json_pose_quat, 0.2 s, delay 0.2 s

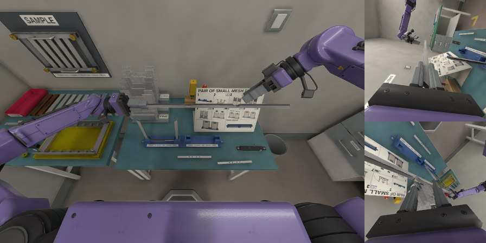R 457 -241 1134, 0 60 -80, -81 48 35, 40. L 471 158 1070, 0 -100 -1, 0 1 -100, 14. Base. Head 0 55. Camera 122 0 1449, 57 0 -82, 0 -100 0
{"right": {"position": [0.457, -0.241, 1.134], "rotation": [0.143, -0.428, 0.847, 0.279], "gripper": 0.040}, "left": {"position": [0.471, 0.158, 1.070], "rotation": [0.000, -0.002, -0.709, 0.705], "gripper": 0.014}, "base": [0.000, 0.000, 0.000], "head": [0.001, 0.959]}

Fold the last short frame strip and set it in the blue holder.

{"right": {"position": [0.451, -0.307, 1.143], "rotation": [0.146, -0.308, 0.850, 0.401]}, "left": {"rotation": [0.000, -0.002, -0.708, 0.706], "gripper": 0.000}, "head": [0.000, 0.959]}
